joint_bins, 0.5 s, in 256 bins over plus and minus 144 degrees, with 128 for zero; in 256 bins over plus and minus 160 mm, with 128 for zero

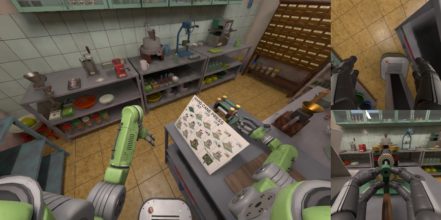R joints 57 21 43 11 119 -102 16, 583 -508 108, 88 48 -7, 48 -88 0, 16, tips 19 -15 145, 18 17 146, -18 11 144, -18 -10 144. L joints -8 -36 94 56 117 151 -145, 435 148 84, 0 0 -100, 0 -100 0, 126, tips 18 74 147, 18 -74 147, -18 -74 147, -18 74 147. Torso joints 675. Base. Camera 113 -1 702, 69 1 -72, 1 -100 0

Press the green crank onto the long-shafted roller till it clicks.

126 128 127 130 127 130 128 2 128 128 128 128 128 128 128 128 128 128 128 128 128 128 129 127 128 128 128 255 128 128 128 128 128 128 128 128 128 128 128 128 127 128 128 128
